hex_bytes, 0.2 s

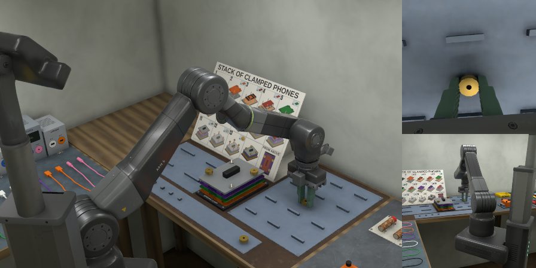R 246 1023 1437, -1 100 0, 65 0 -76, 23. Camera 1038, -3 47 88, 100 7 0

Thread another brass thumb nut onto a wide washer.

7FF80080080180B7C7DC7
